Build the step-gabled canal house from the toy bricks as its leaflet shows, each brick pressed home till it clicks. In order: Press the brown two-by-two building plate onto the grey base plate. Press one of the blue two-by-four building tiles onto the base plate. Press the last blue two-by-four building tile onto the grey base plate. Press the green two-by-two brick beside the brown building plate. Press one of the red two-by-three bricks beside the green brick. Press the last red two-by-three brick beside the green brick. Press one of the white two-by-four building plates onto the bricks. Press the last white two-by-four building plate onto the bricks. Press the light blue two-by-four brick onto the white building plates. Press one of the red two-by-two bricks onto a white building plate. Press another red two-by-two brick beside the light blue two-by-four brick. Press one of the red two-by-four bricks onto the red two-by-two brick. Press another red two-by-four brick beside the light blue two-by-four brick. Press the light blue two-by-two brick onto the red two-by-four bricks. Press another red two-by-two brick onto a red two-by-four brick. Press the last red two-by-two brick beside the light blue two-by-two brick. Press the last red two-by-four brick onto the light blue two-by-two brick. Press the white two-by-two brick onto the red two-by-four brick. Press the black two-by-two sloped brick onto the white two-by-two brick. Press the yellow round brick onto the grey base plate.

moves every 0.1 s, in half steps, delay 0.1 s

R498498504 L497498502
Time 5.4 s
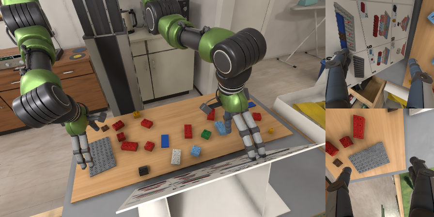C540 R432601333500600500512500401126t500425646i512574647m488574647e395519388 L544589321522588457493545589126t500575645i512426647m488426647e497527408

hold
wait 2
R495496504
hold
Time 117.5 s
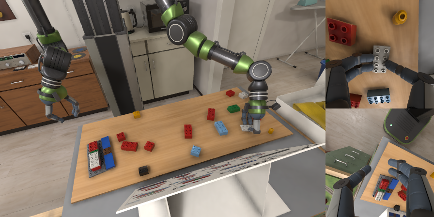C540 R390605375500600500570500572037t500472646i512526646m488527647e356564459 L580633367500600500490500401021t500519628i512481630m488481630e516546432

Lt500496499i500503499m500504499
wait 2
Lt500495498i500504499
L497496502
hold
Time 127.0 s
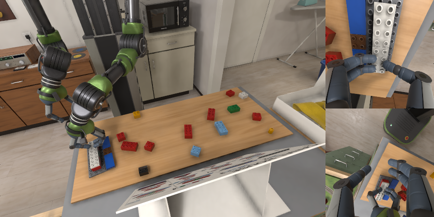C540 R389605375500600500570500572037t500472646i512526646m488527647e356564459 L418626349500600500408500460015t500516628i512485627m488484627e461560437

L501440504
L501444504i500497500m500497500
L500462503
hold
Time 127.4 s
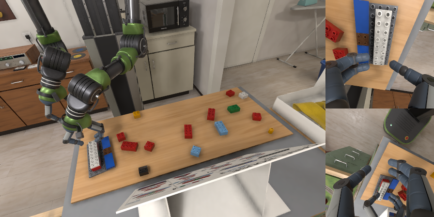C540 R389605375500600500570500572037t500472646i512526646m488527647e355564459 L418616349500600500408500460040t500528629i512472631m488472631e462560438

L500494500
hold
hold
Li500500501m500500501
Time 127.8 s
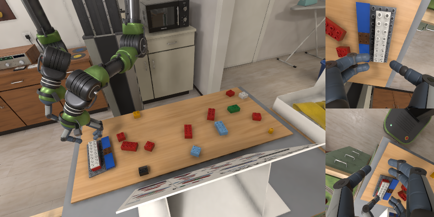C540 R389605375500600500570500572037t500472646i512526646m488527647e356564459 L418615349500600500408500460039t500528629i512472630m488472630e461560438

Lt500507506i500495506m500495506
Lt500521514i500480514m500481514
Lt500536516i500465516m500465516
Lt500536511i500461510m500461510
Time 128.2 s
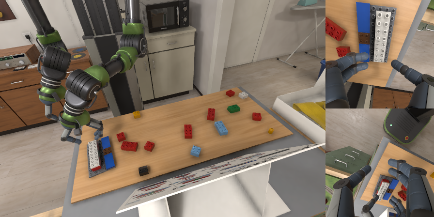C540 R389605375500600500570500572037t500472646i512526646m488527647e356564459 L418615349500600500408500460064t500541639i512460641m488460640e461560438

hold
Lt500513499i500487499m500487499
Lt500506499
hold
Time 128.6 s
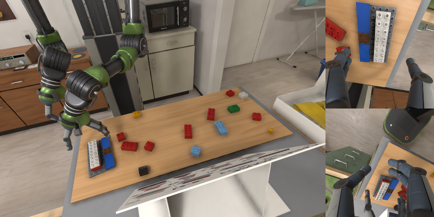C540 R389605375500600500570500572037t500472646i512526646m488527647e356564459 L418615349500600500408500460126t500572646i512427647m488427647e461560438

L504498502500502500500t500496500i500504500m500504500
L524498505t500488500i500512500m500512500
L546498508500506500500m500512500
L578500514500508500500t500490499i500510499m500511499
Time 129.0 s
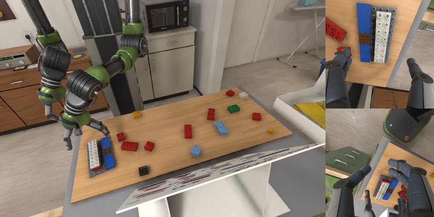C540 R389605375500600500570500572037t500472646i512526646m488527647e356564459 L419615349500600500408500461121t500570646i512431647m488431647e462560438

L602498516500510500500t500490499i500510499m500511499
L619498519500510500500t500489500i500511500m500511500
L627498520500508500500t500488500i500512500m500512500
L630498521500508500500t500488500i500513500m500513500
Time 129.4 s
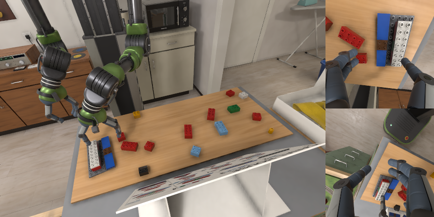C540 R389605375500600500570500572037t500472646i512526646m488527647e356564459 L437615352499600500406499467090t500554646i512447646m488448646e468562444

L633498521502508499500t500488500i500512500m500512500
L632498519t500488500i500512500m500512500
L632500519500506497500t500488500i500512500m500512500
L631500522t500488500i500512500m500511500
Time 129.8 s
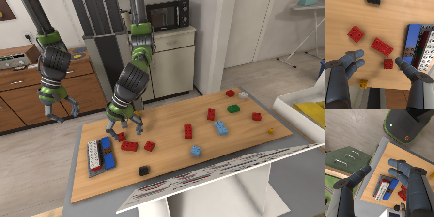C540 R389605375500600500570500572037t500472646i512526646m488527647e356564459 L461614355499600500404499471062t500540646i512461647m488462646e472562447

L631500522500506500500t500492499i500506500m500506500
L630500521t500498500
L632500519502504499500t500493498i500505499m500505499
L632500519500504497500t500483496i500513497m500513497
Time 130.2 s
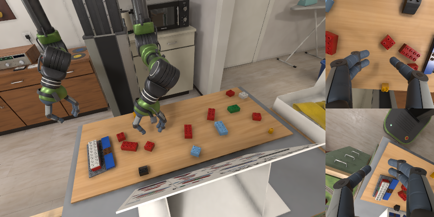C540 R390605375500600500570500572037t500472646i512526646m488527647e356564459 L481615358499600500404499473045t500531645i512469647m488469647e475562446

L632500519500504497500t500496500i500503500m500503500
L630502521500504497500t500505502i500498501m500497501
L632502519500506497500
L630502521498506497500m500496501
